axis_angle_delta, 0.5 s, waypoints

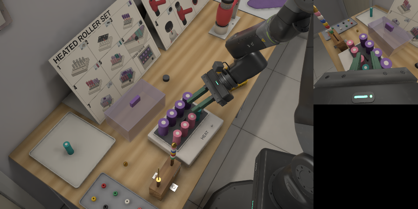R 412 -188 142, 65 49 -59, 60 -80 0, 26. Base. Camera 382 358 943, 15 -53 -83, -96 -27 0

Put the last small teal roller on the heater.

position: 9.9 5.6 0.8; rotation: 0.10 -0.13 -0.99 1.8; gripper: 2.9
base: 0.0 0.0 0.0
